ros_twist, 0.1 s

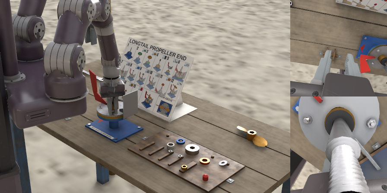R 347 96 108, 0 0 -100, 96 -28 0, 12. L 401 414 307, 0 0 -100, 26 -96 0, 30. Base. Camera -368 -1420 945, 45 79 -42, 87 -50 0

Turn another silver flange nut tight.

right_twist: {linear: {x: -0.014, y: 0.012, z: 0.000}, angular: {x: -0.01, y: -0.02, z: -2.26}}
right_gripper: {position: 0.000}
left_twist: {linear: {x: 0.000, y: 0.000, z: 0.000}, angular: {x: 0.00, y: 0.00, z: 0.00}}
left_gripper: {position: 0.030}
cmd_vel: {linear: {x: 0.000, y: 0.000}, angular: {z: 0.00}}
